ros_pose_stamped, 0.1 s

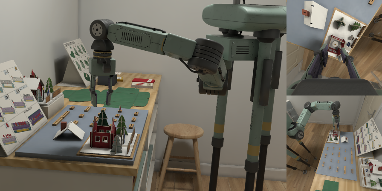R 684 56 184, 0 -1 -100, -100 -2 0, 38. Base. Camera 958 1400 516, -30 -93 -22, -96 29 5
pose: {position: {x: 0.6843, y: 0.0559, z: 0.1835}, orientation: {x: 0.712, y: -0.702, z: 0.003, w: 0.002}}
gripper: {position: 0.0380}
base: {forward: 0.0000, left: 0.0000, turn_left: 0.000}

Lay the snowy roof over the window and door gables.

pose: {position: {x: 0.7002, y: 0.0405, z: 0.1788}, orientation: {x: 0.768, y: -0.641, z: 0.003, w: 0.002}}
base: {forward: -0.0001, left: 0.0000, turn_left: 0.000}
